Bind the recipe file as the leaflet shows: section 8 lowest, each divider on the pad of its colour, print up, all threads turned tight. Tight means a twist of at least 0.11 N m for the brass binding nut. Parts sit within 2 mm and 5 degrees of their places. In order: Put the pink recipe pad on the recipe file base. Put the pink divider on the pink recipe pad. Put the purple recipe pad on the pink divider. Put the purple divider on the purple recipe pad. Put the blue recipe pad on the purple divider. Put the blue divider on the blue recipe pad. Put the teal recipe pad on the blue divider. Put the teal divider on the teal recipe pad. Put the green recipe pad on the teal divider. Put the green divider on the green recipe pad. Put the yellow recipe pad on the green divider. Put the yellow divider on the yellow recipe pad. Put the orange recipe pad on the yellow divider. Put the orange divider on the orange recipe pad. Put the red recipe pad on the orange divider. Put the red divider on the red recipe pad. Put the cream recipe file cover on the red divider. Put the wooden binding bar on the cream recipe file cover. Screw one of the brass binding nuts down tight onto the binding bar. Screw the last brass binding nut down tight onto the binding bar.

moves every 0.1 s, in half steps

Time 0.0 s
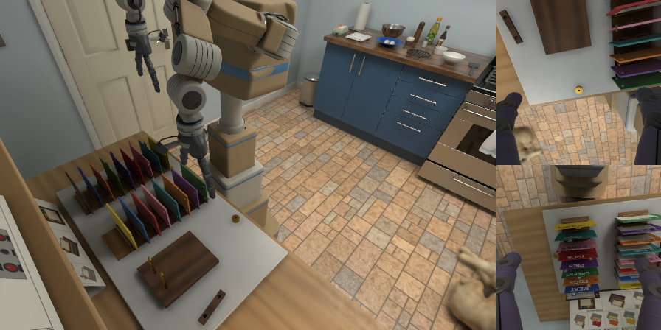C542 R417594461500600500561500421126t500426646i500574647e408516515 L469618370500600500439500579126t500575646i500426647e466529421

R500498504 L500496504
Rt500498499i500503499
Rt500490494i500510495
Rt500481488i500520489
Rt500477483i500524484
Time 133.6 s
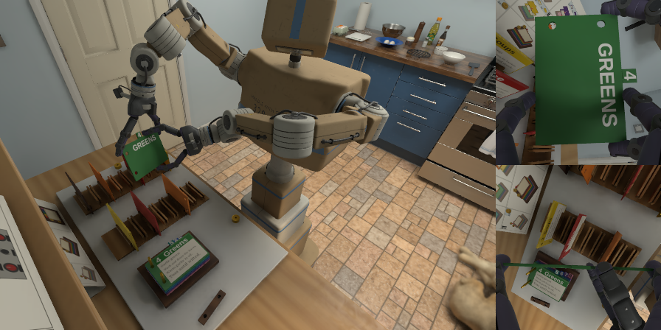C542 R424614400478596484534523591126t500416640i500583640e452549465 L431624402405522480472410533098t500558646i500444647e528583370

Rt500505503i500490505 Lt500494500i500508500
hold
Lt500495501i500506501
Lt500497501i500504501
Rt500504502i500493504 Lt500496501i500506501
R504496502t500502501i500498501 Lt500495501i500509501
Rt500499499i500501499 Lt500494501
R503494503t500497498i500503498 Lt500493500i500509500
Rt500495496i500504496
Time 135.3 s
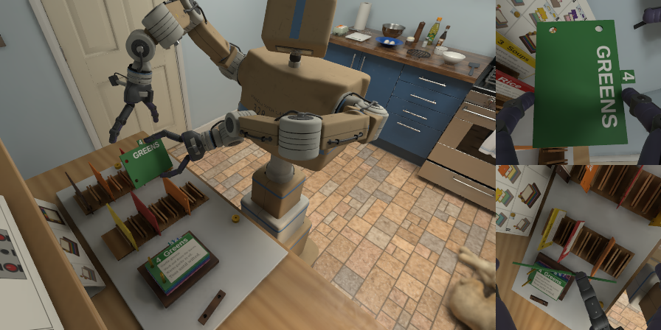C542 R421609404476596483528524593126t500408634i500592635e452546469 L435628395406528479465414539098t500558646i500443646e532581366

R489544452505462524500 L553538396479502468500
R482542448505460526500 L554538393477502467500
R478540448503458525500 L554540394475502466500
R477542452503458525500e489538469 L551542400474502463500e538478476
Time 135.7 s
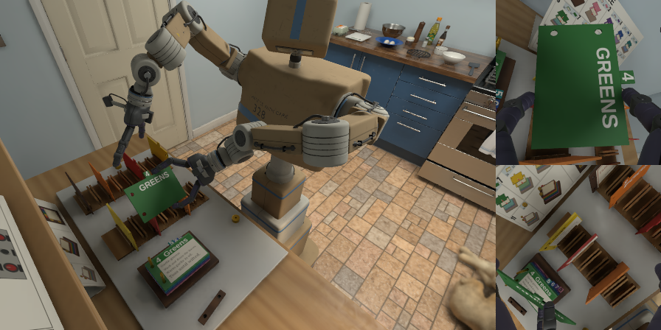C542 R417618393466591478496522597126t500408634i500592635e452551463 L446637372415546474448433552098t500558646i500443646e543576356

R477540452503458525500e484546470 L547544407471502460500
R477540452503458525500e485548472 L541544415469502455500
R475542451503458525500e485550474 L534542432466502452500
R474542453503458525500e482552475 L525538454467502454500
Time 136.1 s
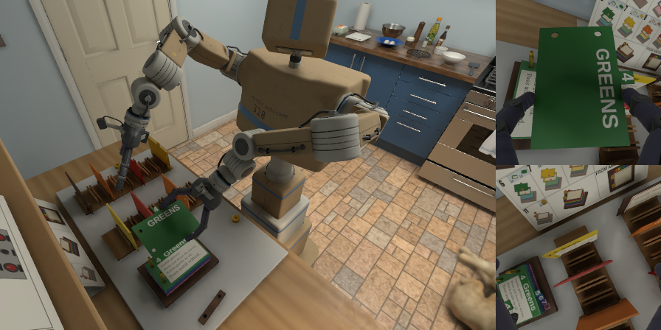C542 R411628382458585469463515592126t500408634i500592635e450560458 L456648353432564464433465565098t500558646i500443646e545572356

R474542453503458525500e484554476 L518534471468502457500
R477544456502460522500e487550479 L511532483472502463500
R481550462502466520500e486556481 L507528492482502475500
R485556468501472518500 L505526498490500487500
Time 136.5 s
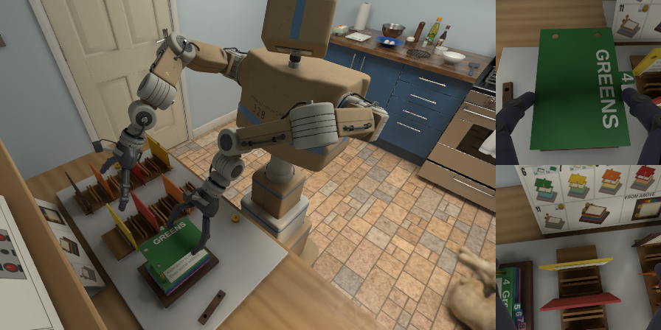C542 R406638372456580459437505578126t500408634i500592635e447570453 L459655348449572452429496570098t500558646i500443646e536573364

R489562474499478513500 L504524500i500510501
R493564484499486508500e485560490 L502518501
R498558495500492506500e486558492 L501516503500500500500
R499544502e489548495 L503512503
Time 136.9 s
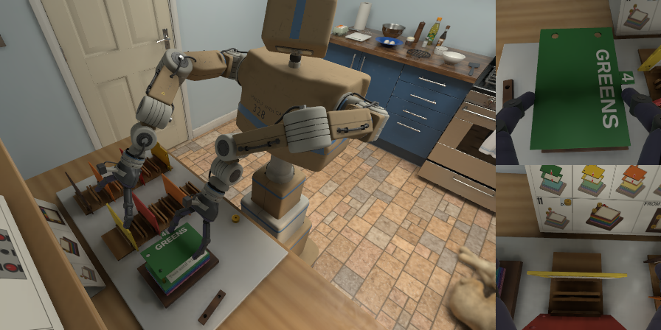C542 R404651367455577455429500570126t500408634i500592635e444581451 L459660347451572451429499570098t500558646i500444646e534576365

R503522503 L503506503
hold
R503498503
hold
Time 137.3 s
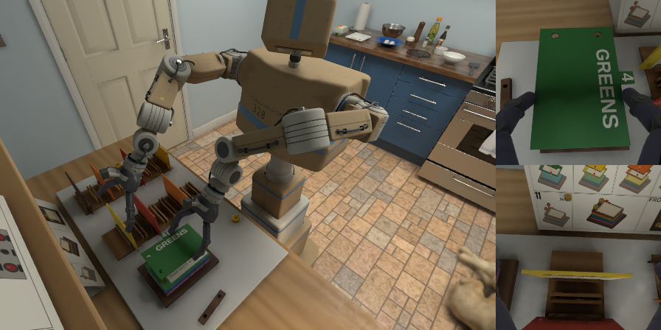C542 R404654367455577454428500570126t500408634i500592635e443584451 L459661347451572451429499570098t500558646i500444646e533577365

hold
L499498502505498498500
L499498502508498497500
L500498500
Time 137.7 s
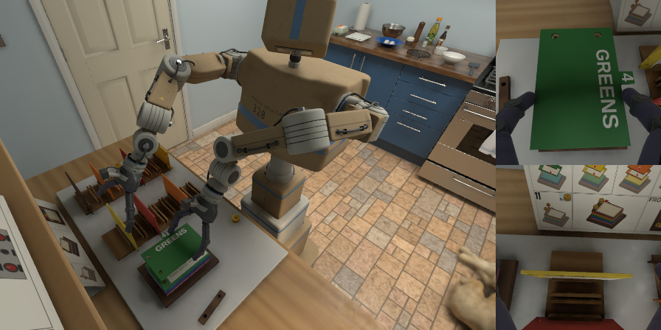C542 R404654367455577454428500570126t500408634i500592635e443584451 L459662347452574453428498570098t500558646i500444646e533577365

hold
hold
hold
R503510503 L502500501
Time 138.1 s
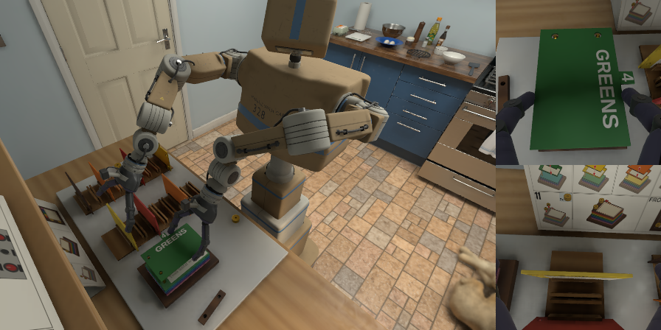C542 R404654367455577454428500570126t500408634i500592635e443584451 L459662347452574453428498570098t500558646i500444646e533577365

R503522503 L502502501
R503534503 L502506501
R504538502 L502508501
R504536502 L502512501
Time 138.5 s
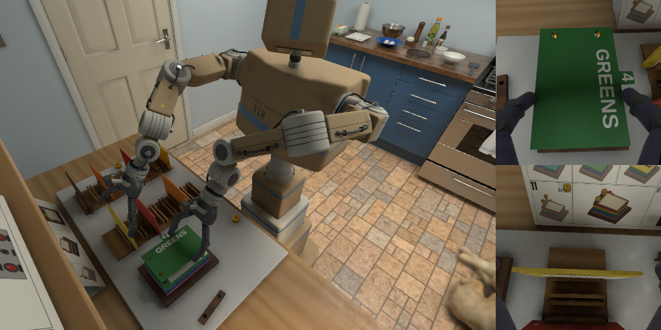C542 R404662367455577454428499570126t500408634i500592635e443588450 L458664347452574453428498570098t500558646i500444646e533578365

R501524503 L504512502
R503512503 L503506503
hold
hold
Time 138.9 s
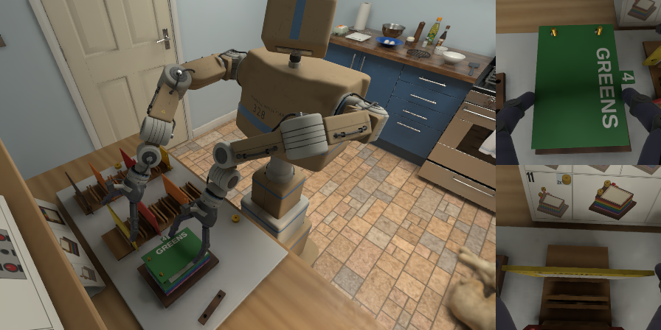C542 R404665367455577454428499570126t500408634i500592635e443591450 L458666347452574453428498570098t500558646i500444646e533580365

hold
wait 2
R500496504
hold
hold
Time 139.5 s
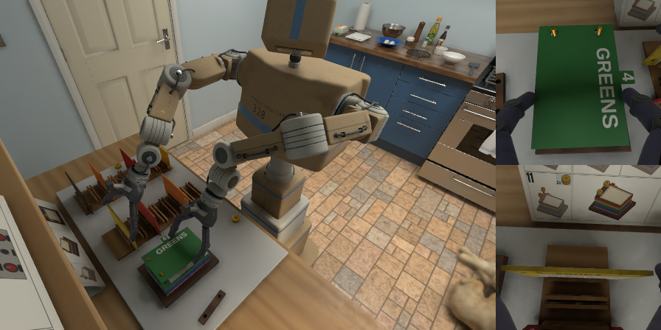C542 R404665367455577454428500570126t500408634i500592635e443591450 L458666347452574453428498570098t500558646i500444646e533580365

hold
L502488501503500499500
L502480501504500495500
L502478501505500493500
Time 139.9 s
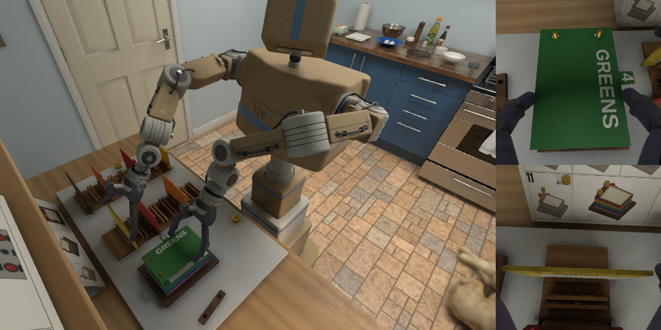C542 R404665367455577454428500570126t500408634i500592635e443591450 L458664347454576455428498570098t500558646i500444646e533578365

L501480503504500495500
L502486501503500497500
hold
hold
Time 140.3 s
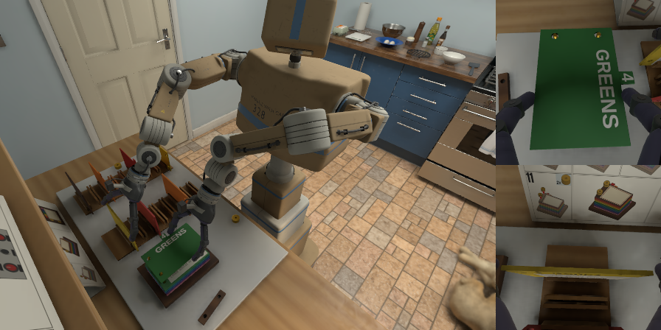C542 R404665367455577454428500570126t500408634i500592635e443591450 L458662347455578456428498570098t500558646i500444646e534577365

hold
L503498503499500502500
L505498504497500503500
L505498504497500503500
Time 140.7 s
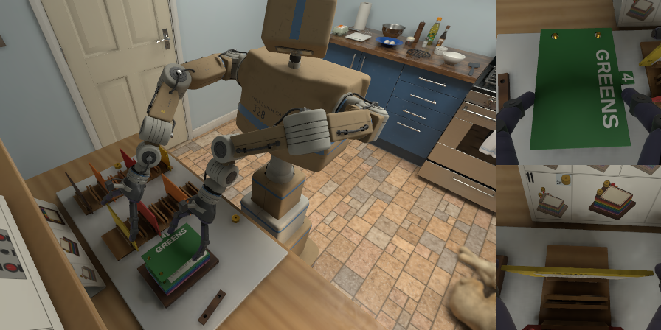C542 R404665367455577454428500570126t500408634i500592635e443591450 L459662347454577455428498570098t500558646i500444646e534577365

L503496503497500503500
L504498502
L504498502
hold
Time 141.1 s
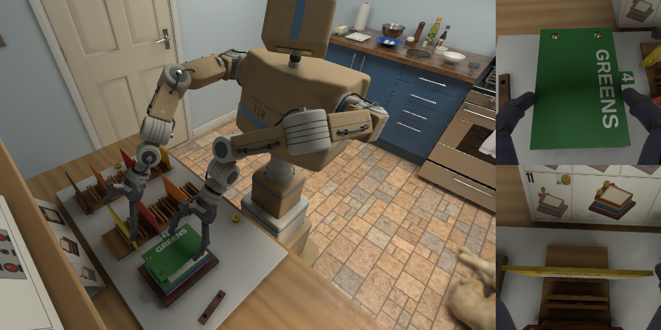C542 R404665367455577454428500570126t500408634i500592635e443591450 L459662347454576454428498570098t500558646i500444646e534577365

hold
L503500503499500502500
R504498502 L503506503497500503500
R506498502 L504510502
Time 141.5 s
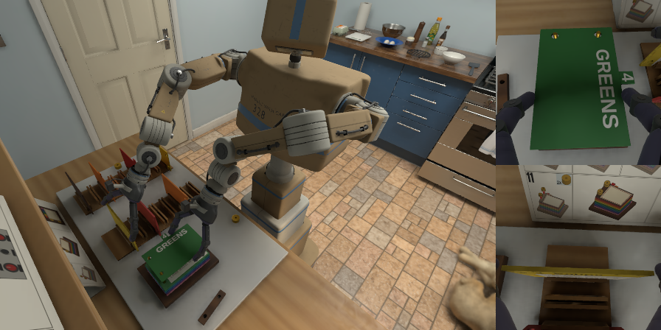C542 R404665367455577454428500570126t500408634i500592635e443591450 L459663347453575454428498570098t500558646i500444646e534577365

L504510502
R504496502 L502508501
L501510503
hold
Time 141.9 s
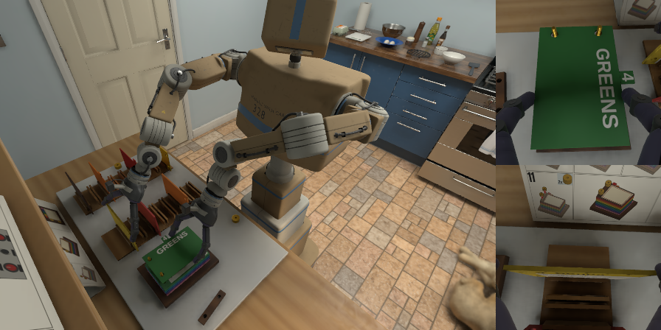C542 R404665366455577454428500570126t500408634i500592635e443591450 L459666347453575453428498570098t500558646i500444646e533579365

hold
hold
hold
R500496506t500506504i500493505 L504514502499500502500
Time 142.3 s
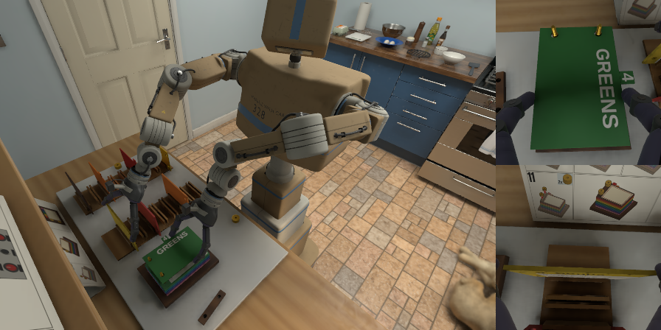C542 R404665367455577454428500570126t500408634i500591636e443591450 L459666347453575453428498570098t500558646i500444646e533580365

R499498508t500503502i500495503 L504530502497500503500e498542488
R500498506t500504502i500493504 L502536501
Rt500503503i500495504 L504532502
Rt500508506i500496503 L505518504
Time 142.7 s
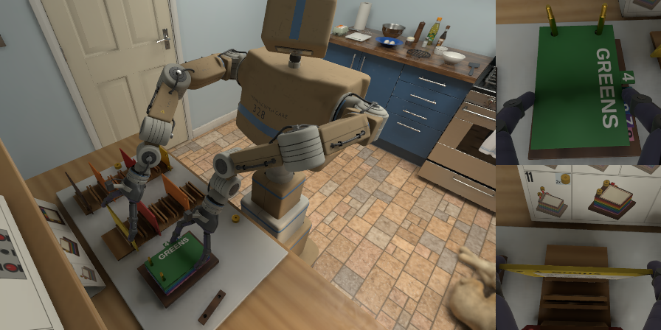C542 R404666367455577454428500570126t500413638i500585640e442591450 L459674347452574452428498570098t500558646i500444646e532587364

Rt500498499i500499500 L503504503
Rt500500499i500494502
Rt500503501i500488505
Rt500506503
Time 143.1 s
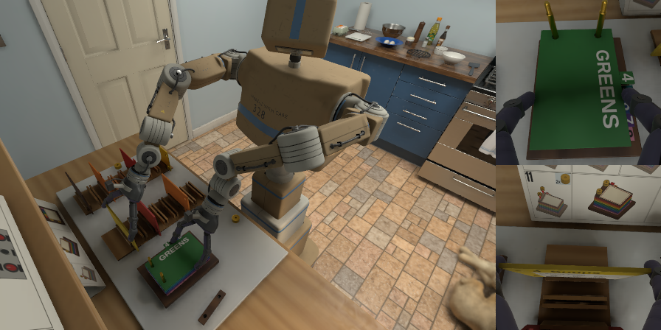C542 R404666367455577454428499570126t500413638i500581641e442591450 L459674347452574452428498570098t500558646i500444646e532587364

Rt500506503
Rt500506503
Rt500506503
R503494503 Lt500496500i500508501
R503482503 Lt500499500i500503500
R501468503 Lt500501500i500499500
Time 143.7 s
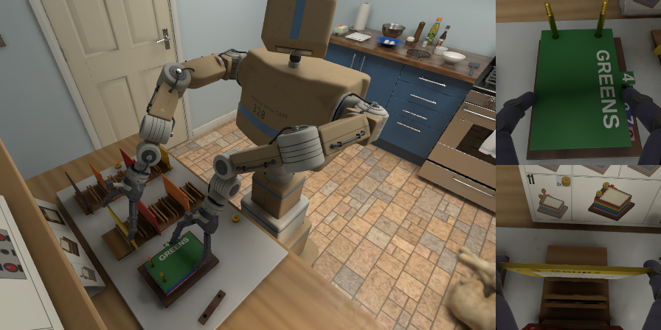C542 R404664367455577454428500570126t500414638i500582641e442590450 L459674347452574452428498570099t500559646i500443646e532587364

R503458503 Lt500503500i500496500
R503450503 L504492502t500505500i500495500
R503436503 L504474502t500512500i500486500
R503420503 L501452503502500501500i500488500
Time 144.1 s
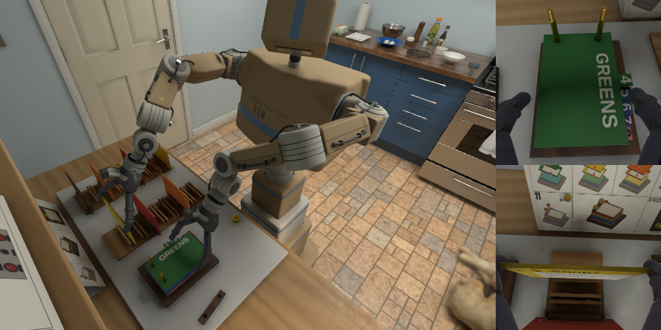C542 R404652367455576454428500570126t500414638i500582641e442583452 L459671347452573452428498570119t500569646i500433647e532586363

R502404505 L500424506505500504500
R505396509500504496500 L499402513507500509500
R515406521498518488500 L494396526514498523500
R526422537497532481500 L487398538522496535500
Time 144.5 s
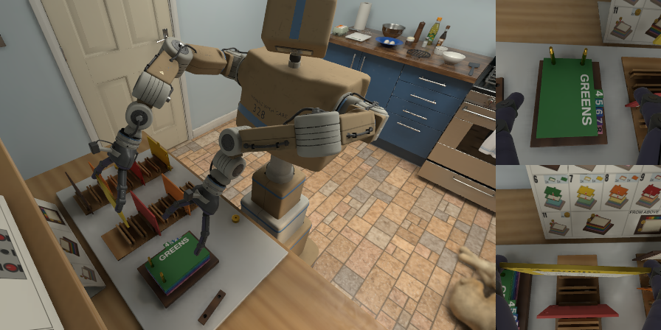C542 R405632370455578457435504576126t500414638i500582641e445572454 L457651351443571458429484568126t500572646i500428646e538575361

R533444546495542476500 L484410545528496542500i500501500
R534462550496548472500 L485424548530496543500
R535470553497550471500 L484428550531496545500
R536472554496548472500e519474501 L483432552531496545500
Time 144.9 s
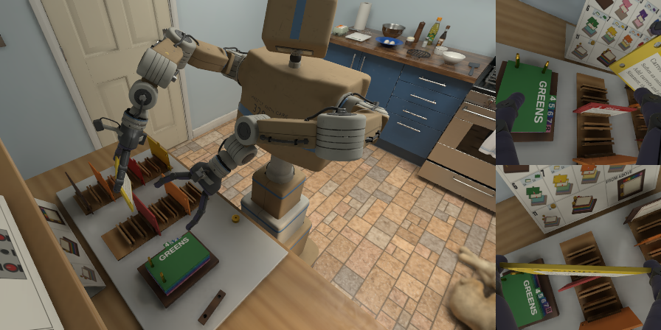C542 R412624380459585468465518592126t500414638i500582641e447565455 L453634361424557470438448559126t500572646i500429646e547571355

R535470557496548472500e519466508 L480436561531496547500
R533472557497548471500e518468509 L478442571529496546500e499516493
R533470557495550470500e515470510 L472454590528496544500
R531472556496550472500e514470514 L468470606525498538500
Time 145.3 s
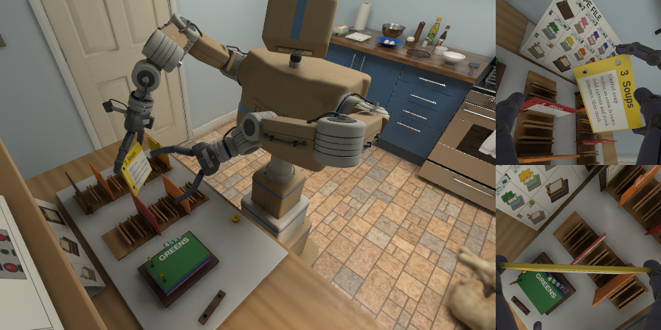C542 R419618391467592478503525597126t500414638i500582641e450557459 L447623377410536477458420543126t500572646i500429646e547574354

R530474553498546473500e513472516 L465488613521498532500
R527476545497538475500e507476516 L466498609515498526500
R521484534499528482500e504486512 L462498582510498517500
R514490525500520489500e504492506 L461492549504500510500
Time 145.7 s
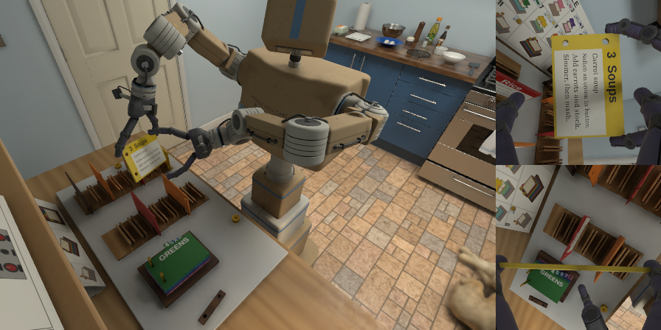C542 R424614399476596483531524592126t500414638i500582641e451551464 L438622396405523478471410533126t500572646i500429646e534582363

R510494513500510494500 L463492522502500505500
L469496502
Rt500506503i500493503 L474500496
L480502496
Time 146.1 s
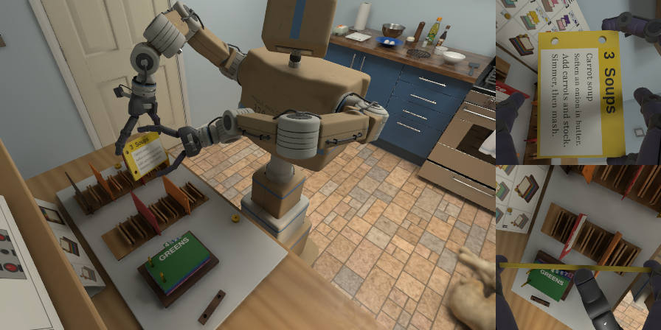C542 R424614400478596484534523591126t500414639i500582641e451551465 L431622397405522478472410533126t500572646i500429646e530581368

L490502498
hold
hold
hold
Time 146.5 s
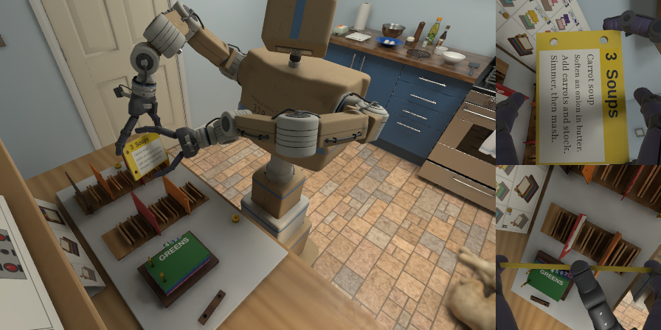C542 R424614400478596484533523591126t500415639i500582641e451551465 L430623397405522479472410533126t500572646i500429646e529581369

hold
hold
hold
R504500502
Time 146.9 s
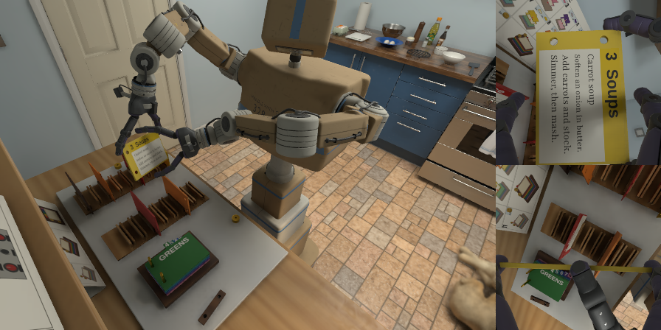C542 R424614400478596484533523591126t500415639i500582641e451551465 L430623397405522479472410533126t500572646i500429646e529581369

hold
hold
hold
L502496501t500487500i500512500
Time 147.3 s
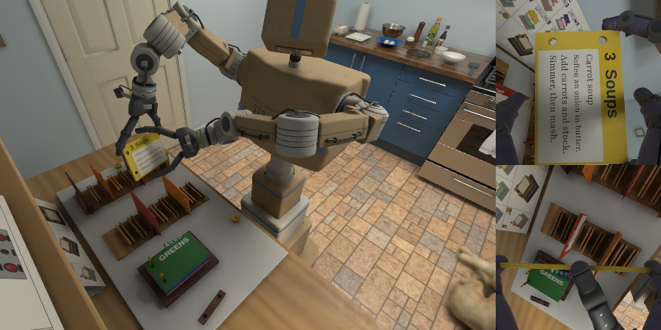C542 R424614400478596484533523591126t500415639i500582641e451551465 L430623397405522479472410533125t500571646i500430647e529581369

L500494500497500501500
Lt500489500i500511500
Lt500501501i500502501
Lt500498501i500507501
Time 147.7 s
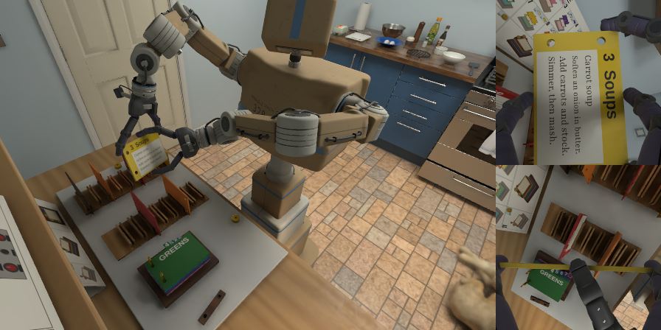C542 R424614400478596484533523591126t500415639i500582641e451551465 L429622397405521478472410534103t500561647i500441647e529581369

Li500508501
Lt500496501
Lt500495500i500508500
Li500508500
Lt500495500i500509501
Li500509501
Li500508501
Lt500497500
Li500507500
Rt500504502i500494503 Li500508501
Rt500501501i500498501 Lt500495501i500509501
R503496503t500499499i500501499
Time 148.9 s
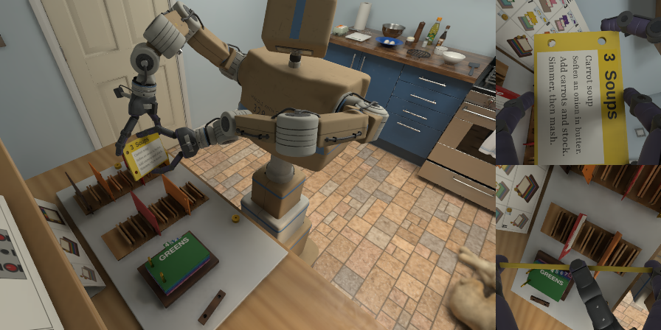C542 R424614400478596484533523591126t500414638i500583641e451551465 L429622397405521478472410534098t500558646i500444647e529581369

Rt500497498i500503498e507496499
R503494503t500497497i500503497
hold
R501492503i500504497e507496499
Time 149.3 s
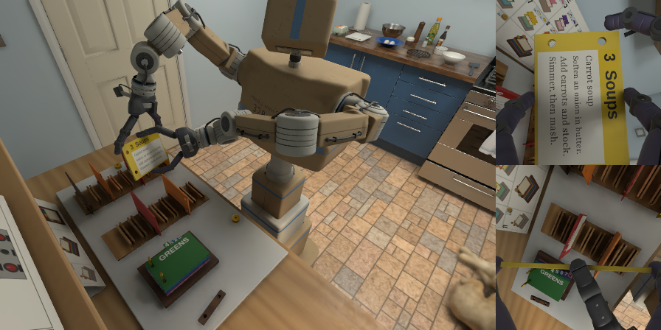C542 R424613400478596484534523591126t500411636i500586638e452549465 L429622397405521478472410534098t500558646i500444647e529581369

R499478508t500498500i500504498e516486504
R495464517t500498499i500504498e518480509 L505498498
R494468530499498502500e507478525 L511506483499502493500
R496482542501494503500i500502499e489480539 L520514461493504484500
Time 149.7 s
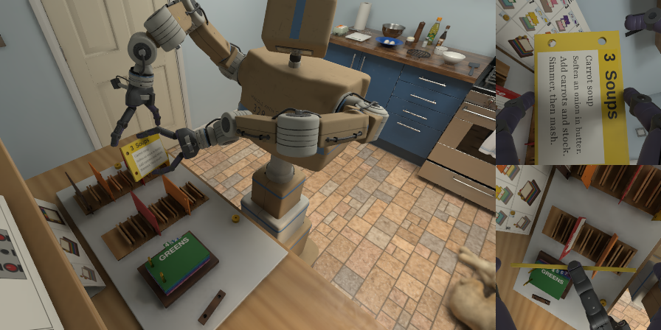C542 R423608403477596483533524591126t500409635i500590636e454545469 L430623395405523479471411535098t500558646i500444647e530581368

R497510555503482508500t500499500e466486557 L533526434488506476500
R495532565505470513500e454492572 L543536410485506468500
R493542571505464515500e448502576 L548544399484506461500
R491540570506460517500e451510573 L547542396482508458500
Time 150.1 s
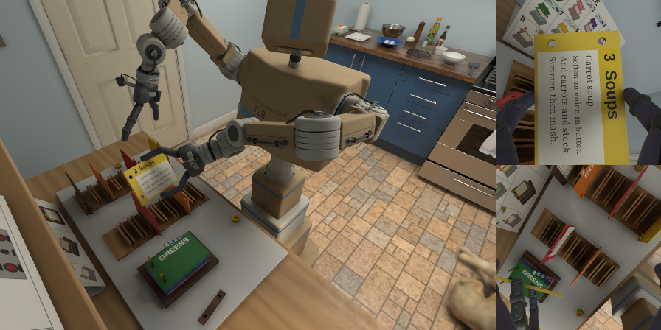C542 R421614416473594481513523596126t500408635i500591635e445542484 L438631378411541479454423545098t500558647i500444647e540576359

R487540575506458517500 L548546392481508456500
R486538572507460516500 L548546399481508456500
R487538570507460516500 L544546408480508453500
R488540573508458518500 L539546419478510448500
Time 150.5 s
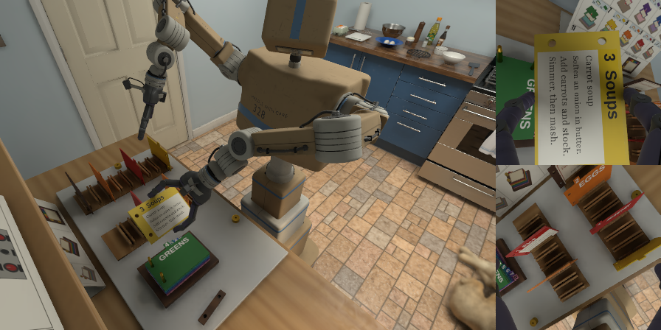C542 R417623431467591475480519596126t500408635i500591635e436546501 L448643356428565477436449557098t500558647i500444647e546572355

R488540573508460518500e461542570 L529542440476510447500
R485540574506460517500 L522540457476510447500
R484540571507460516500 L513534473478508452500
R487542570506460517500 L510530480481506458500
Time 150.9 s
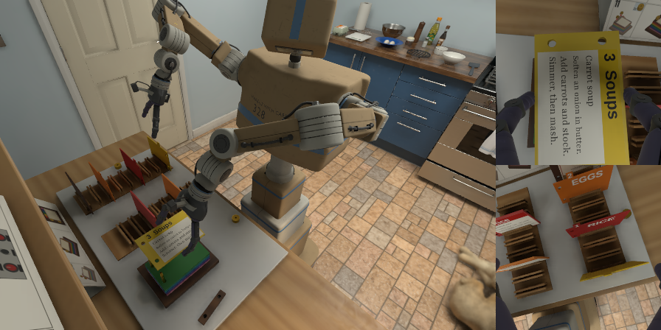C542 R413632446464588468450511586126t500408635i500591635e429555518 L453652345454583470428485568098t500559647i500444647e537572364

R489548565507464516500e472578575 L509528489486504471500e451532545
R491556555505470515500 L509526495493502484500e472534521
R494566541504478510500 L508524497496500494500
R499568528503484508500 L505518498498500499500
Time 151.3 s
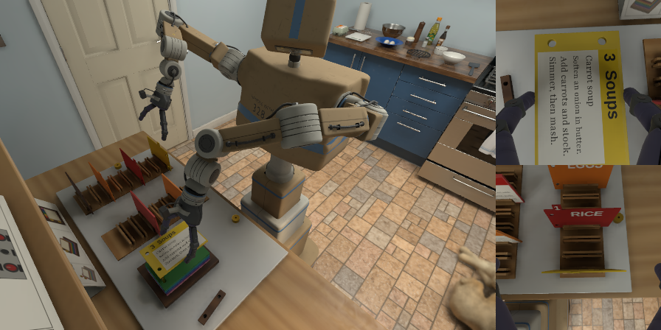C542 R410644457463585462431502572126t500408635i500591635e424572533 L455659343466587465429500570098t500559647i500444647e530577369

R500560515e487558512 L504516500
R501546507e488542502 L504514502
R504524502500500500500e493524497
hold
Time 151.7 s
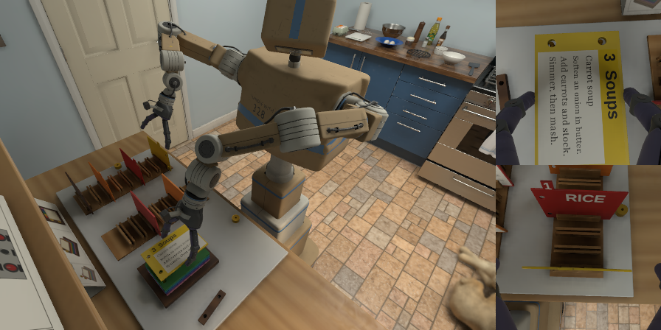C542 R410655459463585462428500570126t500408635i500591635e422580535 L454662343466587465429500570098t500559647i500444647e530579369

hold
hold
hold
hold
R503496499
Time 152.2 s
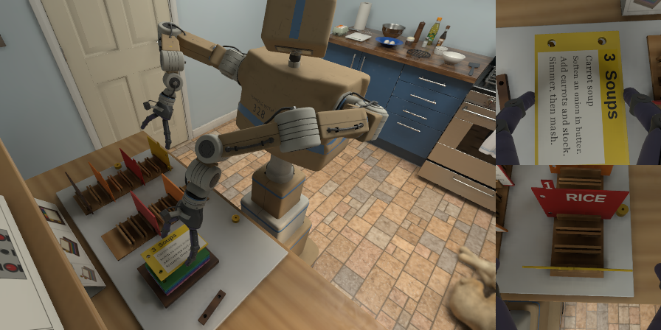C542 R410655459463585462428500570126t500408635i500591635e422581535 L454662343466587465429500570098t500559647i500444647e530579369

R503496497 L504498500
hold
hold
hold
R504508502 L504498500
